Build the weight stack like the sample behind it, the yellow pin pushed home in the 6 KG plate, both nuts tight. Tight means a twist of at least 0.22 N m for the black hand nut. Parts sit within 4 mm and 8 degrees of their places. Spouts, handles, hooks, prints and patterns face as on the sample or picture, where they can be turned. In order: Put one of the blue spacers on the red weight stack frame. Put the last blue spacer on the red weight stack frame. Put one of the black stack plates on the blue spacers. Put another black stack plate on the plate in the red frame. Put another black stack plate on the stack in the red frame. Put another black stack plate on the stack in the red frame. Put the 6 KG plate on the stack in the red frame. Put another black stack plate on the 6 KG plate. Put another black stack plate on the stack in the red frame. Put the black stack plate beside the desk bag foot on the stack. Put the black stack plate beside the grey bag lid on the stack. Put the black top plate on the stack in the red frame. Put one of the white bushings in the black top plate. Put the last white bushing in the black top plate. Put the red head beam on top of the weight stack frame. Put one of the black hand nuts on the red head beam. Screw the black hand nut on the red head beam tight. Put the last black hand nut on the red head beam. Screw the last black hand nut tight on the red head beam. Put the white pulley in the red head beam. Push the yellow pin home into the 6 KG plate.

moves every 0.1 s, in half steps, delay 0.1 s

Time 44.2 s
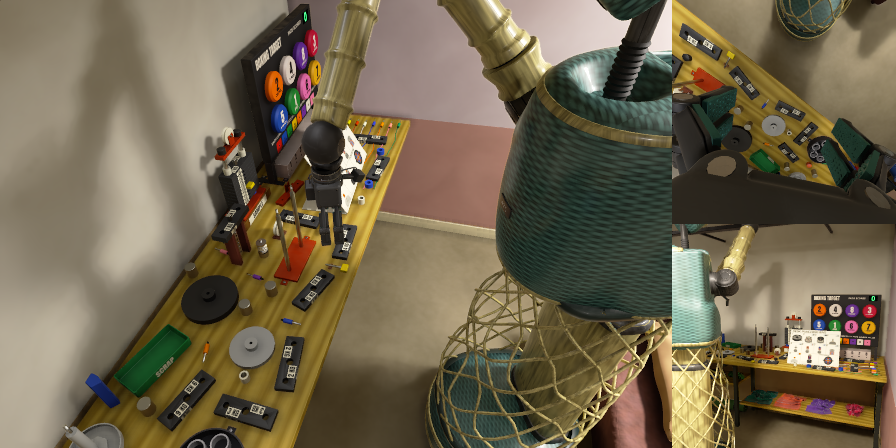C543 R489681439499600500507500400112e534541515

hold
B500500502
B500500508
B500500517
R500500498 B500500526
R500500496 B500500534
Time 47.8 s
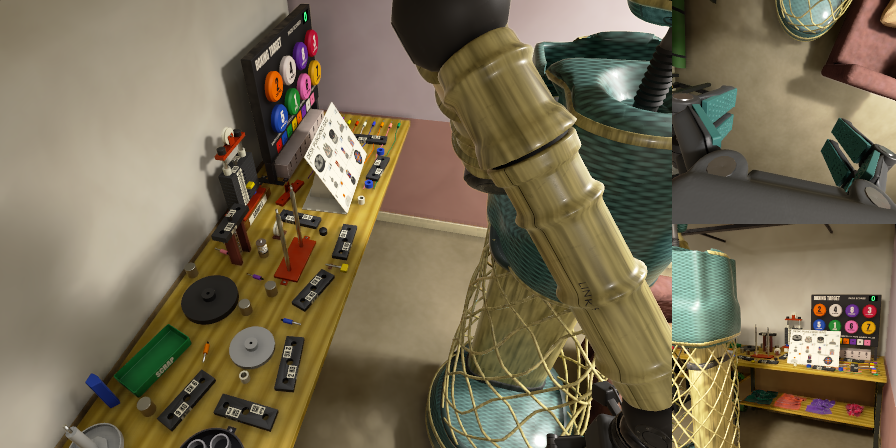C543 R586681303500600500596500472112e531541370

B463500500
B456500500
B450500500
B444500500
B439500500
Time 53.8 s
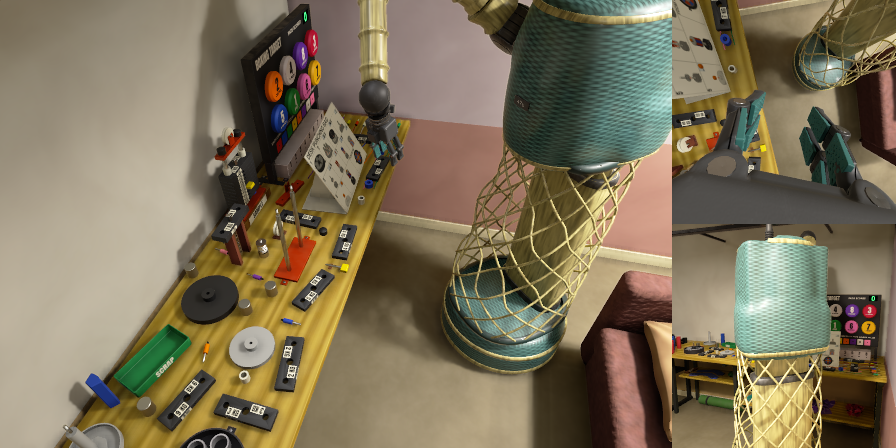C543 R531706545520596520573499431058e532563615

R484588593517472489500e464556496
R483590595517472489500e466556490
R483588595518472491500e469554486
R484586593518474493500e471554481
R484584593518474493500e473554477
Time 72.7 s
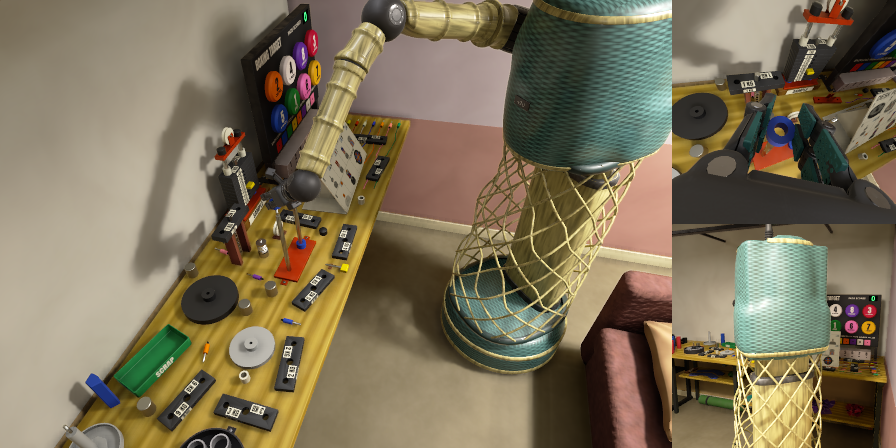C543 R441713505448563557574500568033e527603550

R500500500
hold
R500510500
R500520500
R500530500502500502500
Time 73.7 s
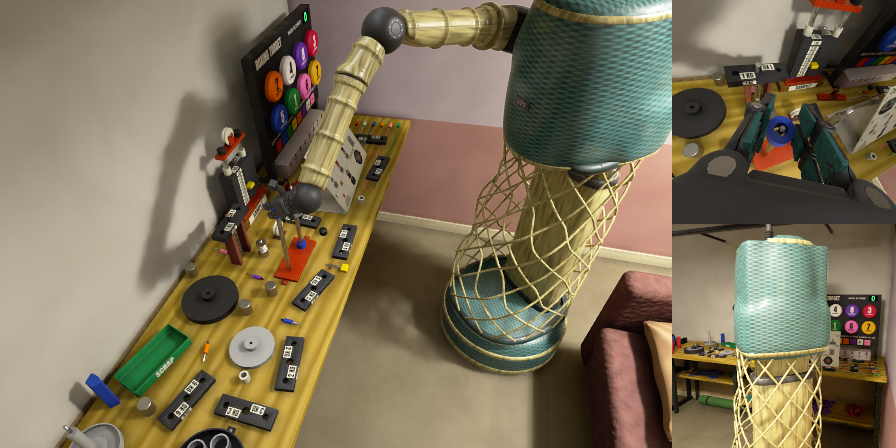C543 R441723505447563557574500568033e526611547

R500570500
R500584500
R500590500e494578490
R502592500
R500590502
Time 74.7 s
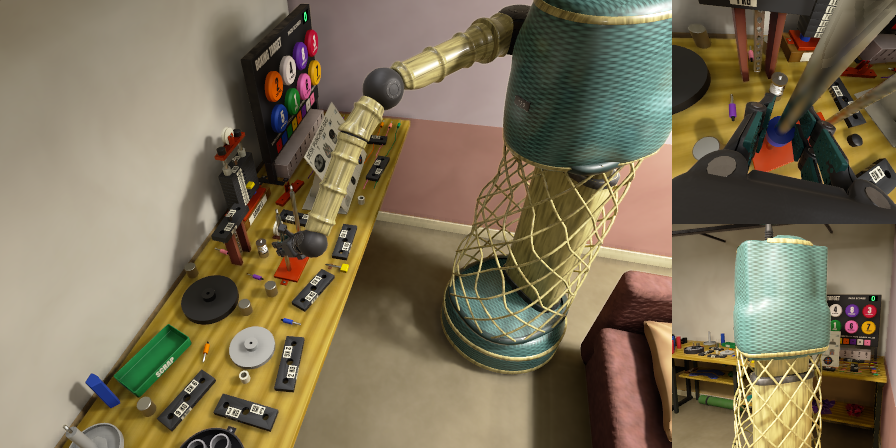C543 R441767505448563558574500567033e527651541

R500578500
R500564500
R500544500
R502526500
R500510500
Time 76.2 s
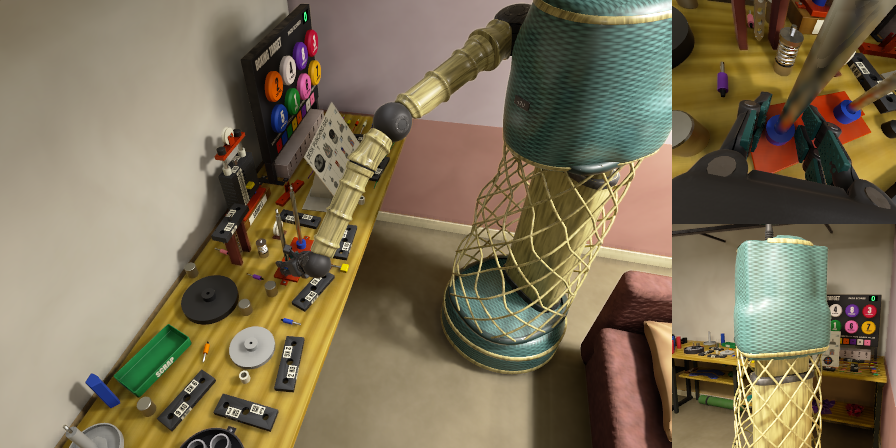C543 R442788504447563557574500568043e534673538

R567440441
R573414441
R572396451e499378480
R566382469
R557378485500502498500
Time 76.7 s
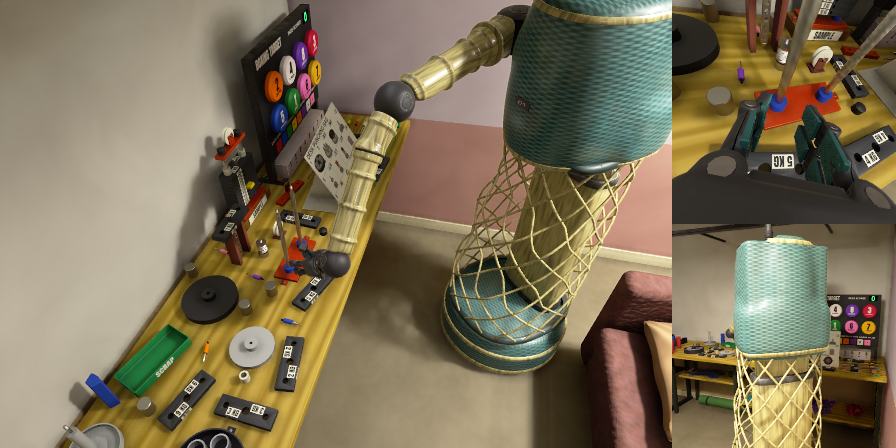C543 R458770491446562557573501568043e534650532

R550378496e502370504
R544388502e501386514
R532416506
R520448509
R510476506
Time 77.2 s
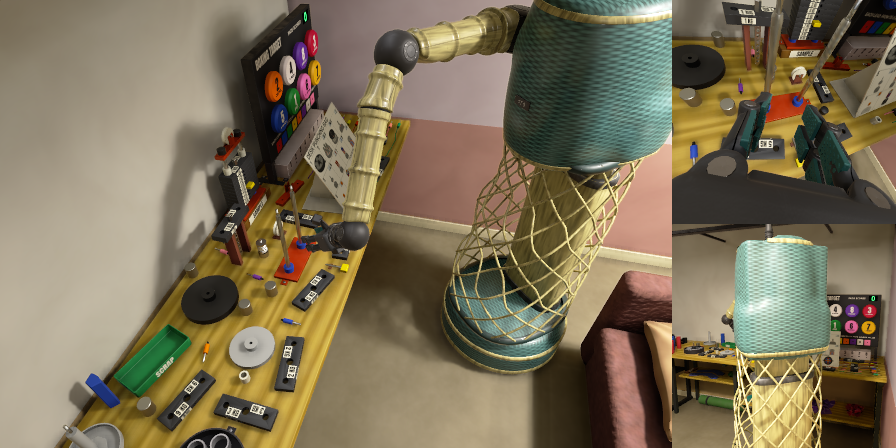C543 R471741489447563557573501568043e534618533

hold
hold
hold
hold
B506500502
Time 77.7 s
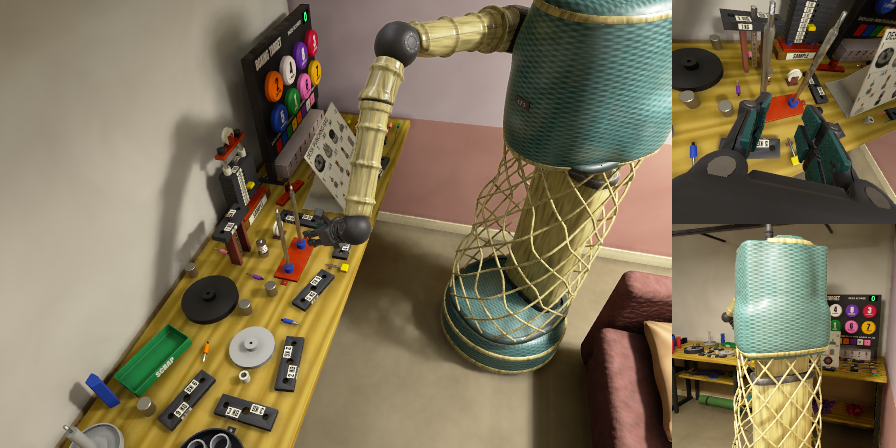C543 R472738490447563557574500568043e535615533

B516500507
B527500512
B537501517
B545501521
R500500494 B550501522
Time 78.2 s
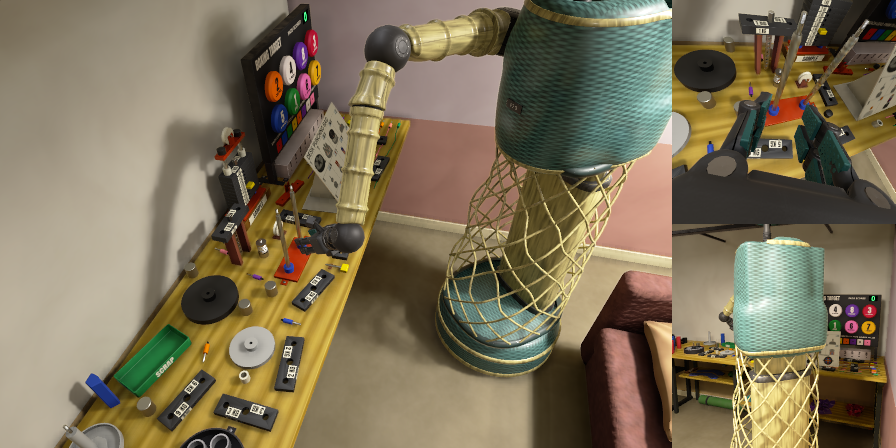C543 R465738479445563555571500570043e526615524

B553501523
B555501524
R500502500 B552501523
B548501522
B541501518
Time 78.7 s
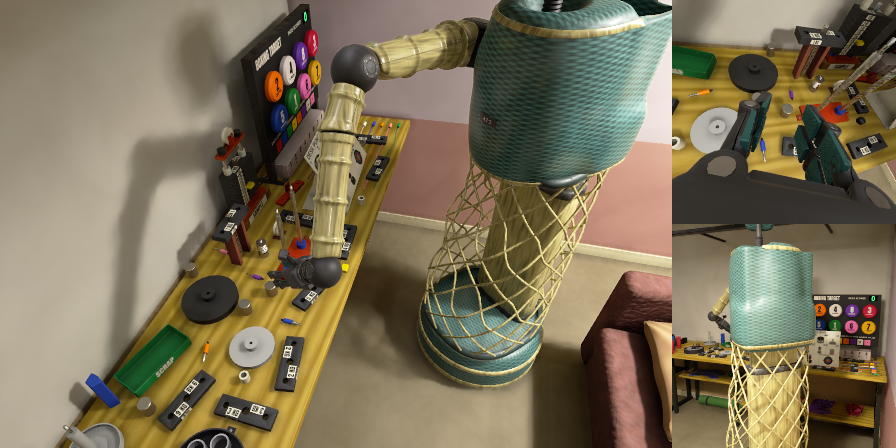C543 R448738449441563551565500576043e505615499

R502496504 B532501513
B521500508
R502496504 B510500503
hold
hold
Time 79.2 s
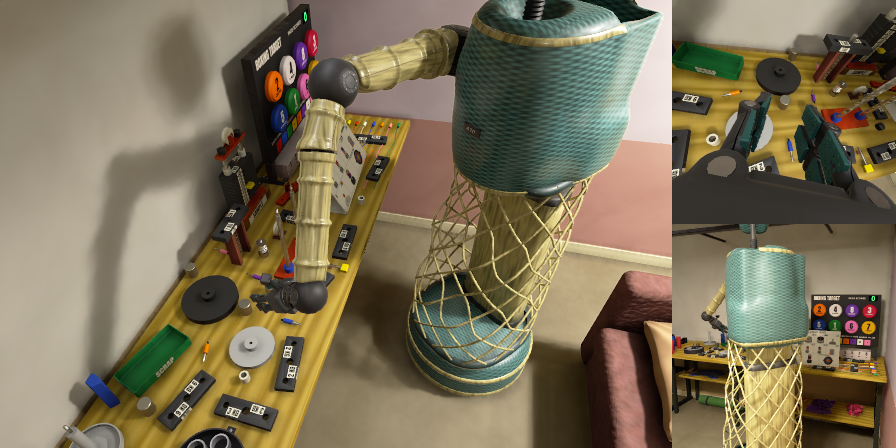C543 R440739433439563548562500578043e495615486

hold
hold
hold
hold
hold
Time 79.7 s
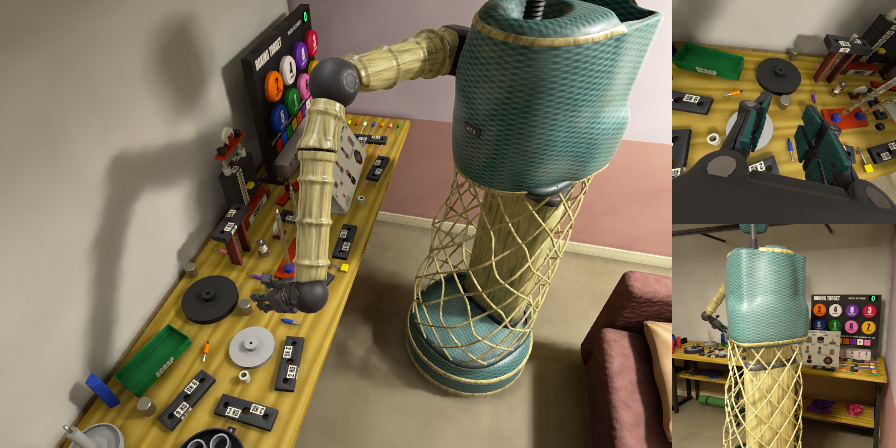C543 R440738433439563548562500579043e495615486

hold
hold
hold
R500506500e500508500
R502520500e500522500
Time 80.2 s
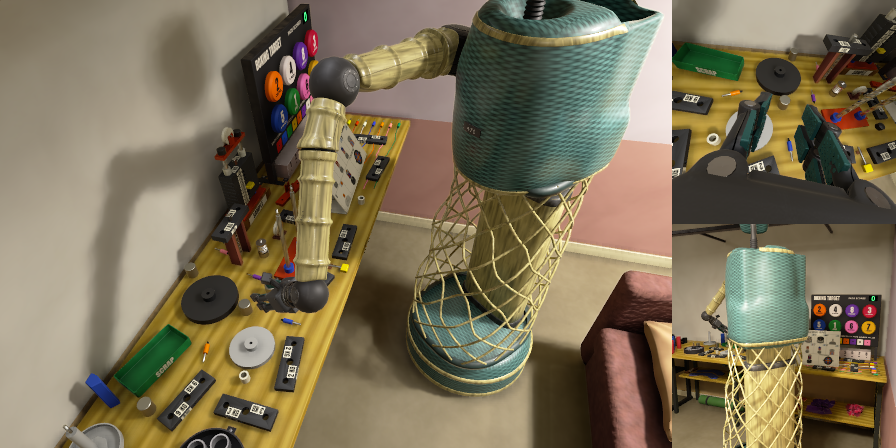C543 R440738433439563548562500579043e495615486

R502538500e500536500
R500548500e500546498
R498550500e500548498
R500544500e500544498
R500534500e502536500
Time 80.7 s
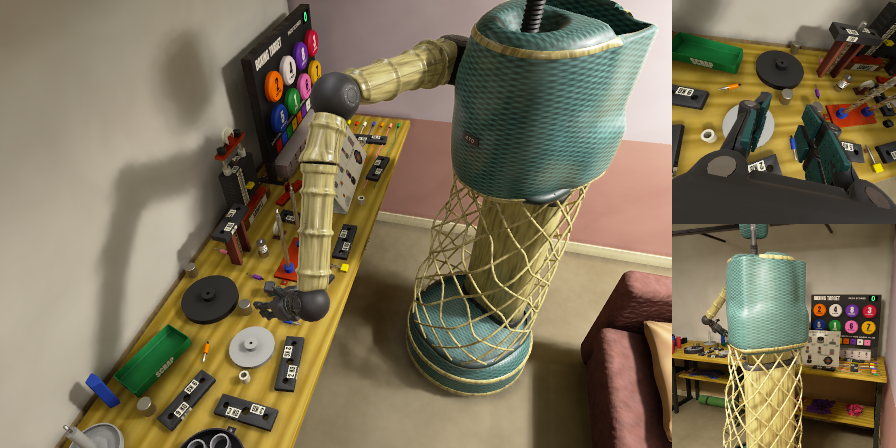C543 R440748433439563548562500579043e495625485

R502538500e502538500
R500542500e500544500
R500544500e500544500
R500538500e500538502
R502526500e500530504
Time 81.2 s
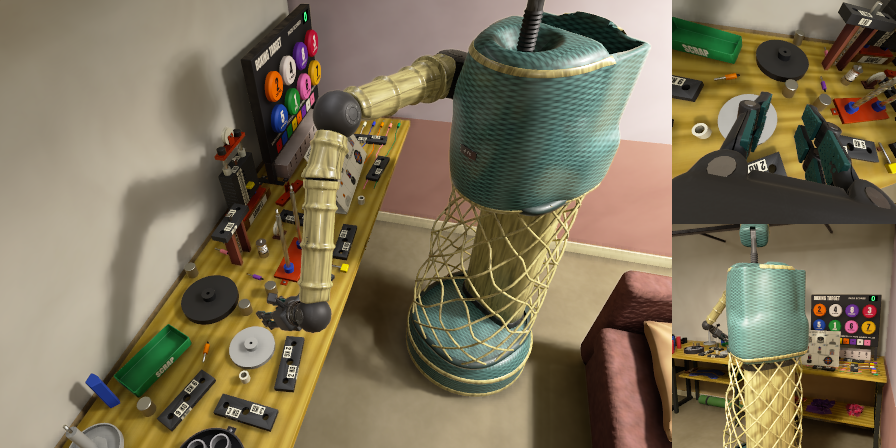C543 R440759433439563548562500579043e495636485

R500510500
hold
hold
hold
hold
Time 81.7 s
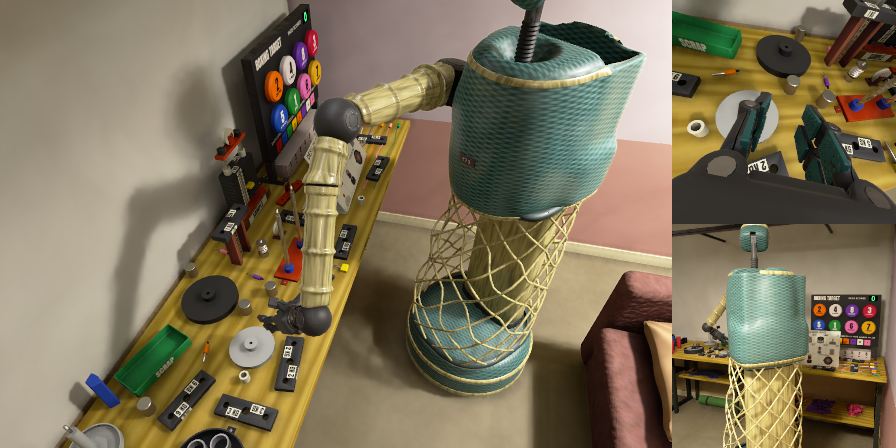C543 R440763433439563548562500579043e495640486

R505500514500498500533
R510500535
R521500565502496502500
R530502592504494504500e493450522
R537508610504492504500e493448526
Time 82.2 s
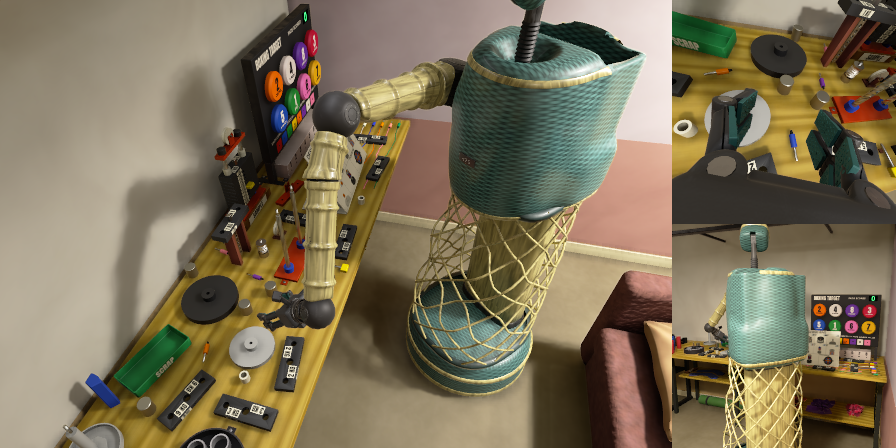C543 R443763440438562547560500580076e495635488

R541512616504492504500e495454524
R542516618504492504500e499462518
R544518618504492504500e499472512
R547524616504494504500e500486506
R547528614502496504500e498496504
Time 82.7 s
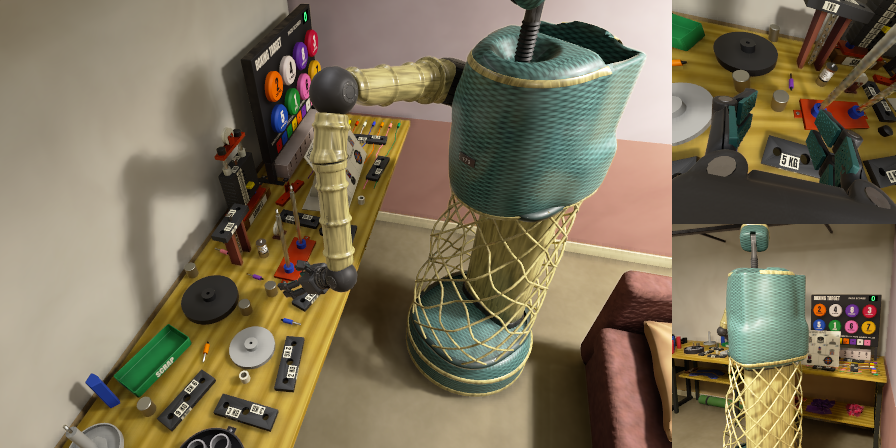C543 R454767471431558543553500585076e494623493

R547530614502494504500e496506502
R547530614504494502500e494516500
R543532616504494502500e490526498
R539532616504496504500e486534497
R532530620504494504500e482542501
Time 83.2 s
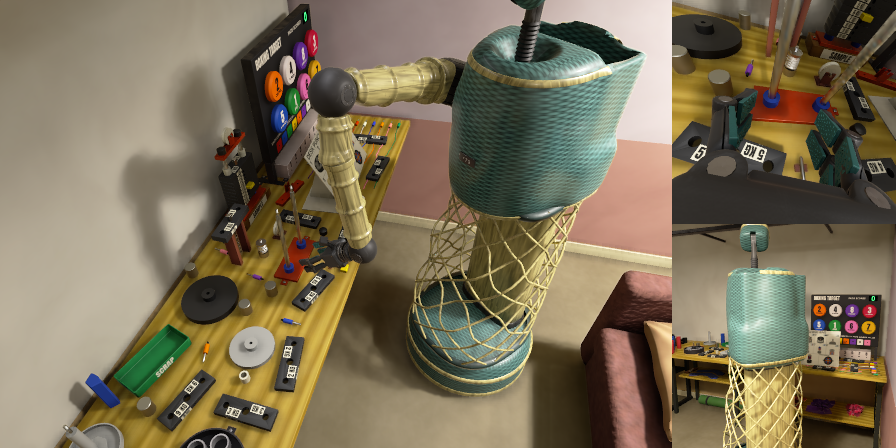C543 R466775502427555540548500588076e493625493

R522526621502494504500e478544507
R508518623502494504500e471540515
R492510624504494504500e465542526
R474502621504492504500e462530532
R458492616502492504500e462524542
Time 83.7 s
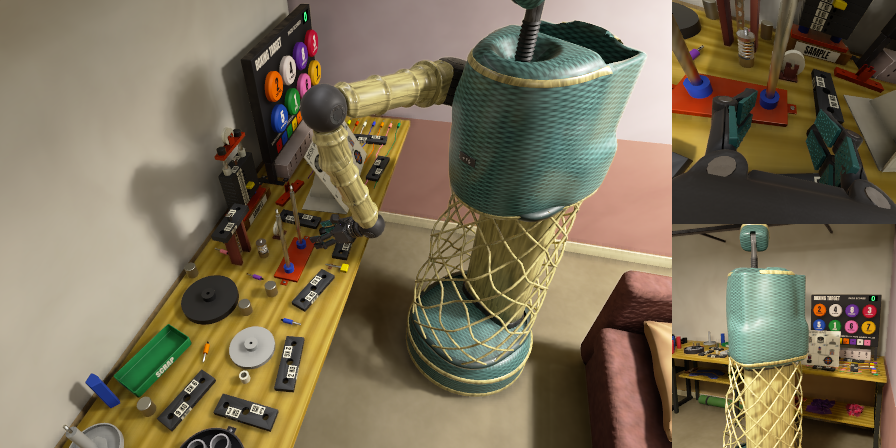C543 R471781535422551536542500591076e486637497

R443484609502492506500e458508550
R431482601504492506500e459506554
R430490587504492504500e464506550
R437498569502494504500e468512547
R458508544e479518529
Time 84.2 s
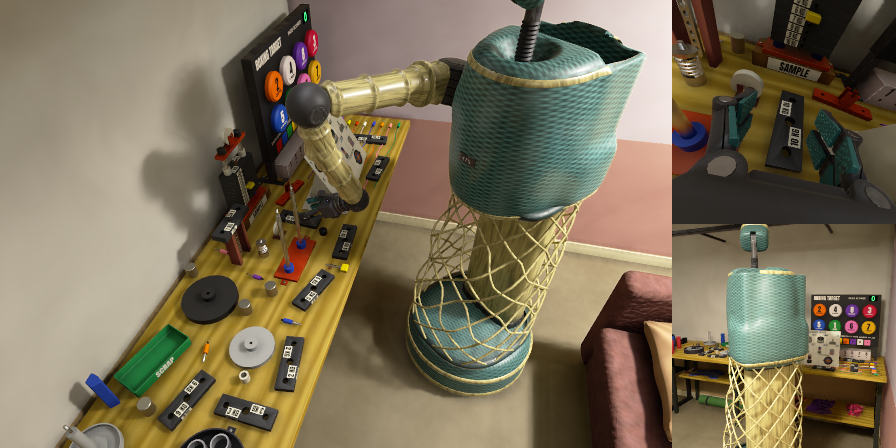C543 R455778563417547531535500594076e475640510

R479516521500498502500e487524513
R492512506
hold
hold
hold
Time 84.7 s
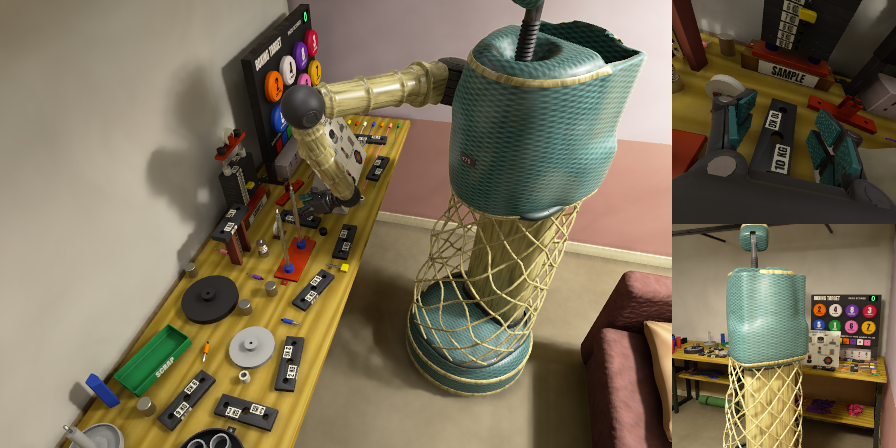C543 R449780570416546529533501594076e472644514

hold
hold
hold
R500498498
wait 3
R502514500502502500500
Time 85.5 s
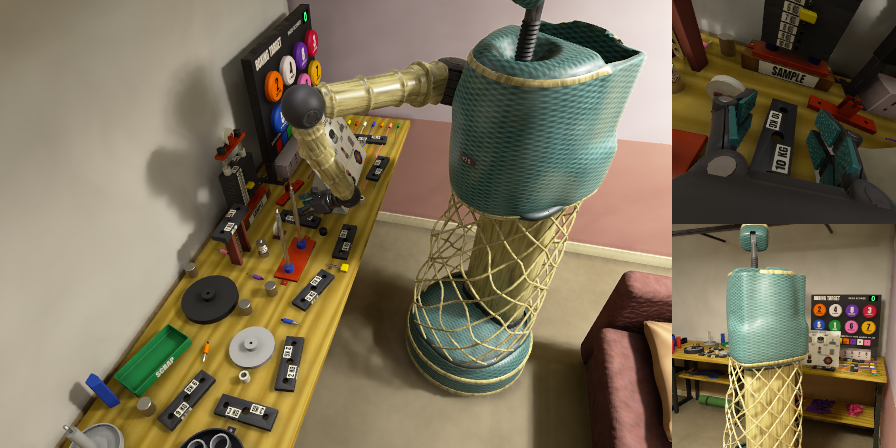C543 R449780570416546529533501594076e472644514

R502528502502504500500
R502540502500504500500
R500544502
R500536502500502500500
R500524500
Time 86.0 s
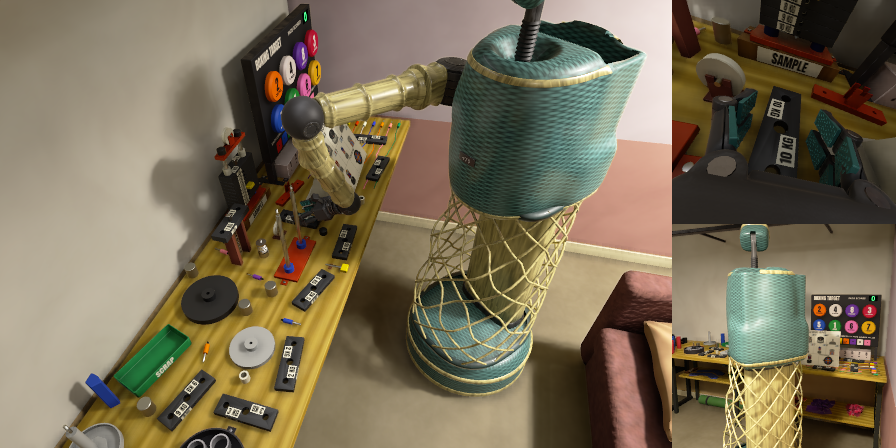C543 R449789570417545531535500594076e471652514

R502512500
hold
hold
R500498500500500500460
R500498500500500500460
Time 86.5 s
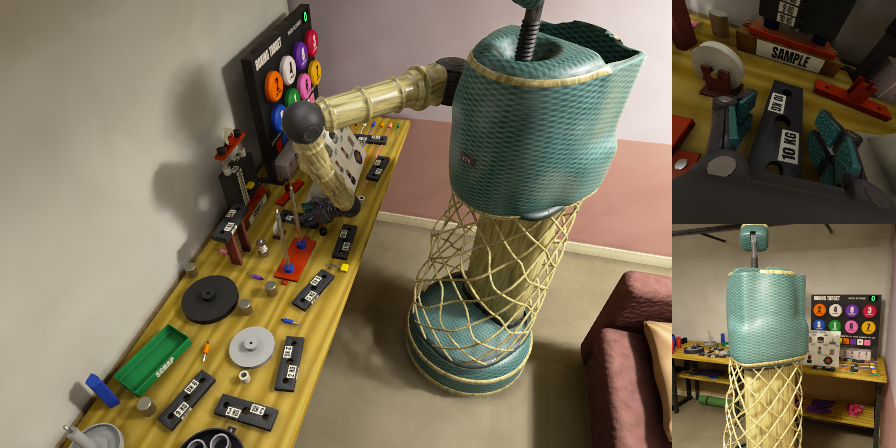C543 R449792570417545532536500593076e471655514

R500500500500500500460
R500500498500500500460
R500500498500500500490
R500500498500500500490
R500500498500500500490
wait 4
R500482498
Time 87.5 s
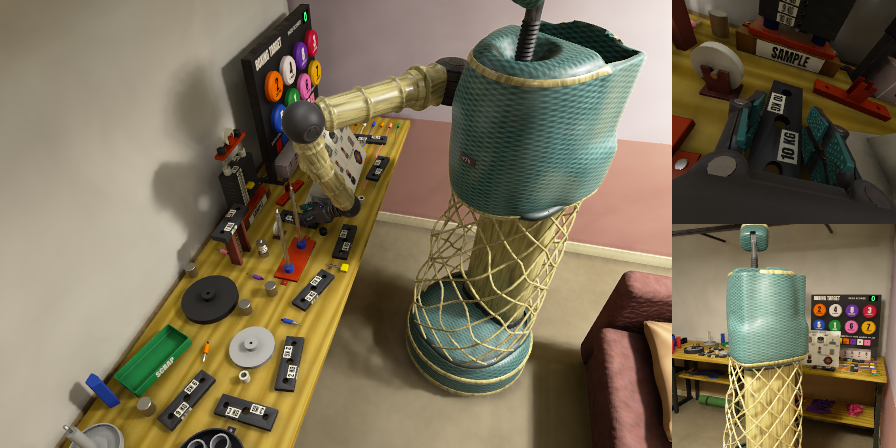C543 R449791570417546532536500593056e471655514

R500462496500504500500e502454504
R500424490500516502500e512410501
R507390482502528502500e526374501
R509372476502540502500
R507368478500548502500
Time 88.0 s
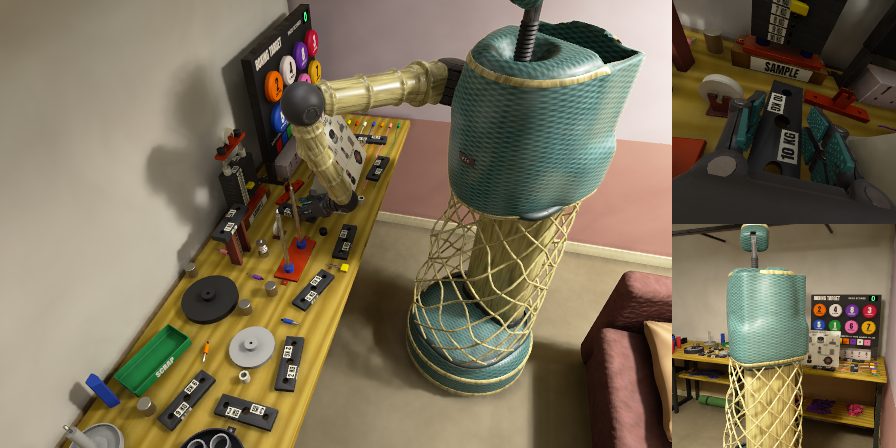C543 R449778568422546541546499589056e473637514

R503366486500550504500e553348523
R502364498502548504500e552358539
R502364510502544502500e554366551
R501362514500540502500e555374563
R499360514502538502500e555384569
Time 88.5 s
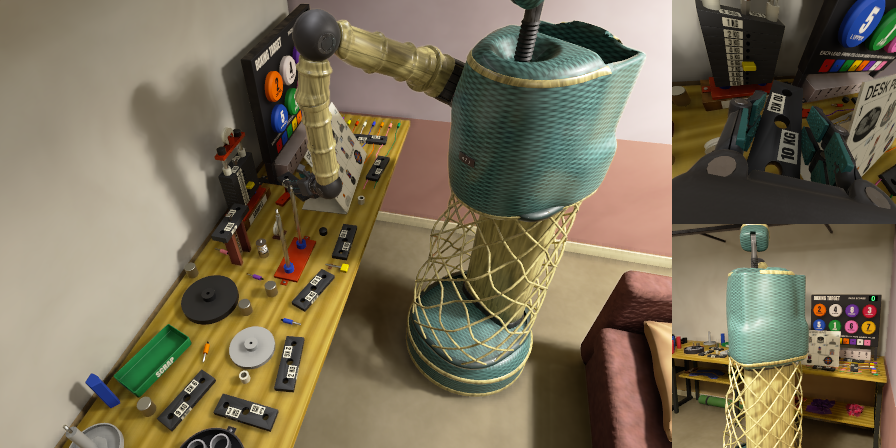C543 R451744567447546571580499560056e487597523

R497360512502540502500e557396571
R494368496502542502500e551416562
R493378476502542502500e544438548
R491402445502542502500e527468519
R490430417502542502500e508498490
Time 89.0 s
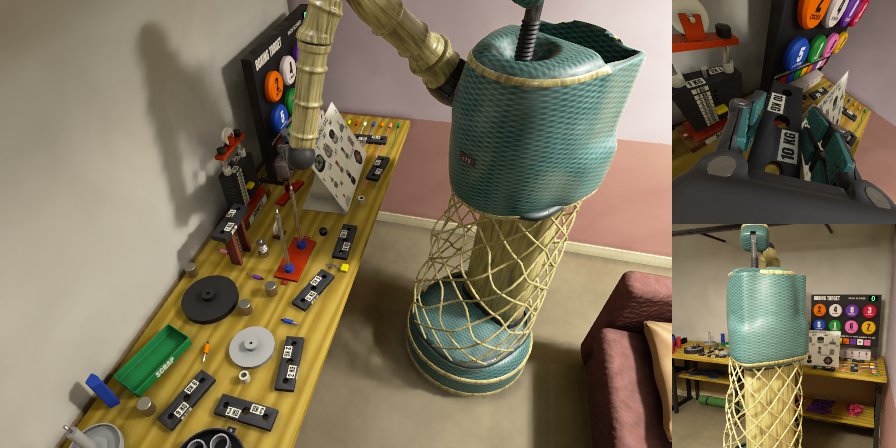C543 R450709567477547585597499526056e500571541

R489460391504540502500e490528461
R490484373504540502500e477548443
R490504365502536500500
R492520369502532500500
R494538382502528502500
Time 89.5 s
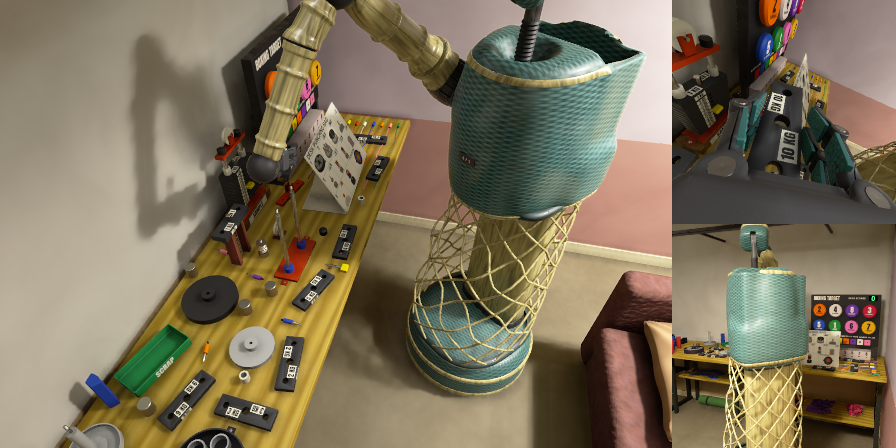C543 R447700538511546588599499488056e497578532

R495550396502524502500
R497548430502516500500e470570459
R500538466
R500518490
R502502498
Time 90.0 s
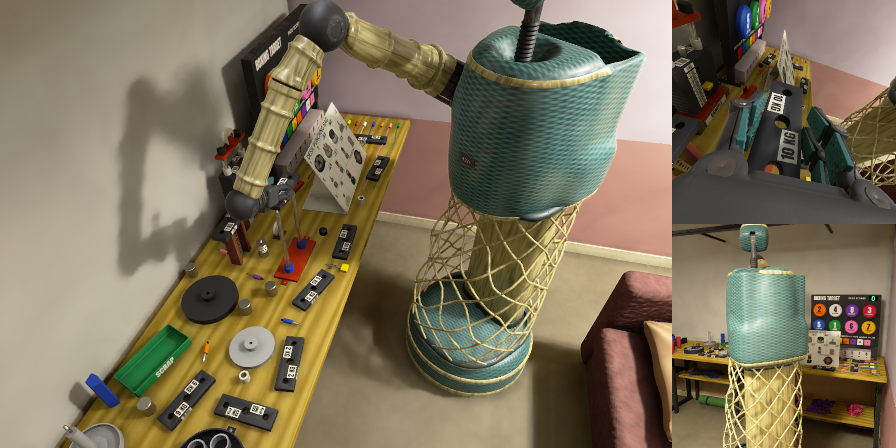C543 R445712516527546585595499470056e490596519

hold
hold
hold
hold
hold
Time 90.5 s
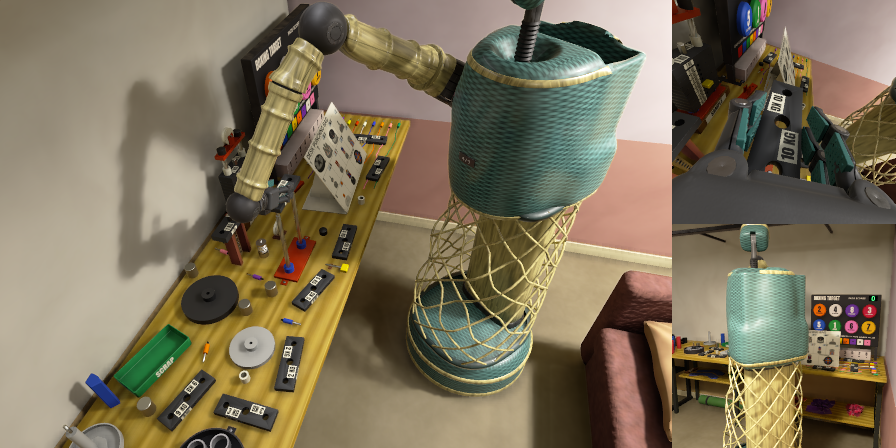C543 R445713516526546585596500470056e489596519

R502494500
R502494500
R502494500502502500500
hold
hold
R502504500502498498500
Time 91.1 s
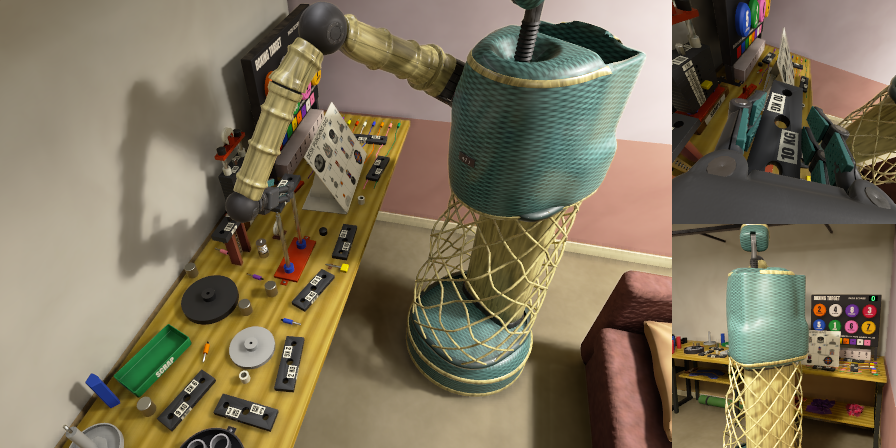C543 R445713516527546585595500470056e489596519

R502514500
R500526500
R500532500
R502534500
R502532500
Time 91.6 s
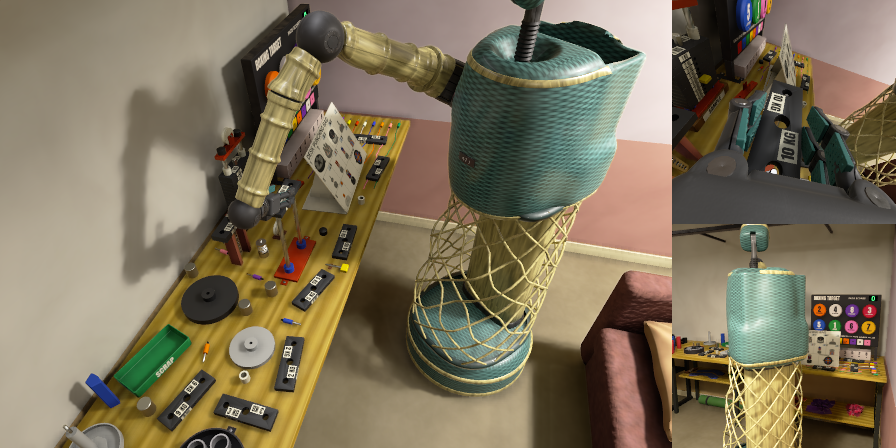C543 R445720516527545585595499470056e487601517

R502536498
R502540498
R502548500
R500548500e480540495
R502548500e480542495
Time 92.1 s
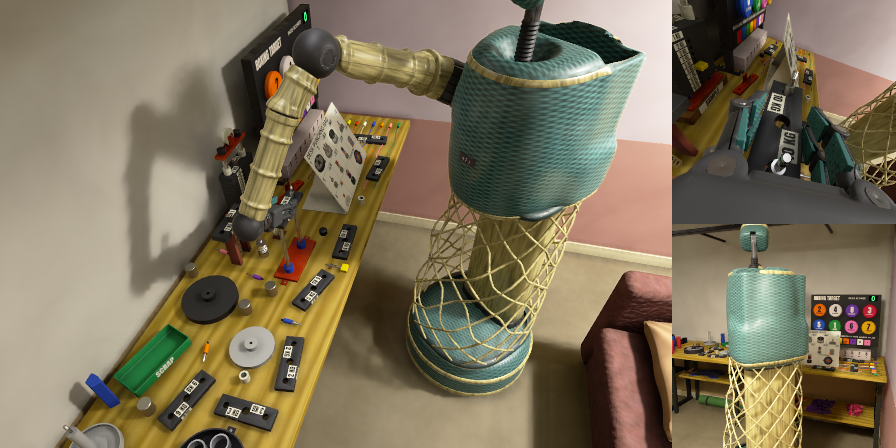C543 R445732516527545585595499470056e484609514

R502550500e484542491
R502550500e489542487
R502548500
R502550500
R502550500
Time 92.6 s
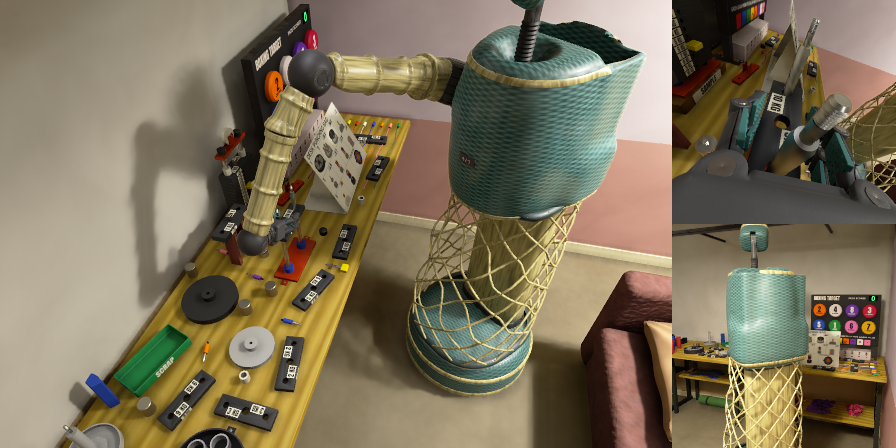C543 R445747516527545585595499470056e480620512

R502548500
R502550500
R502550498
R502550498
R500548498
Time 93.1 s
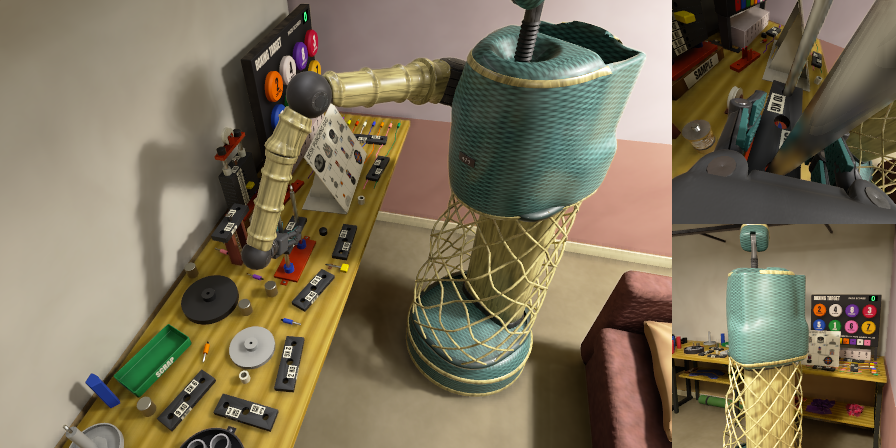C543 R445762516527545585595499470056e478633509

R500548500
R502548500e488548501
R502548498e488548503
R502546500e494546496
R502542500e498544492
